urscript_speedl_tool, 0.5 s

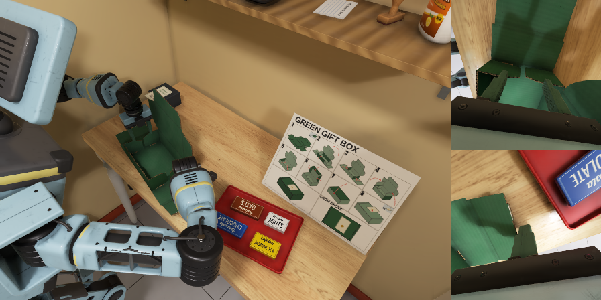R -117 872 555, 1 100 0, 59 0 -81, 0. L -346 822 874, 1 100 2, 81 -2 58, 64. Base. Camera 902, 0 72 69, 100 0 0

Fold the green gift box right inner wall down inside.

speedl(in_tool([0.006, -0.046, -0.057, 0.38, 0.12, 0.02]), a=5) # right
rq_move(223) # right
speedl(in_tool([0.000, 0.000, 0.000, 0.00, 0.00, 0.00]), a=5) # left
rq_move(104) # left
set_base([0.000, 0.000, 0.000])
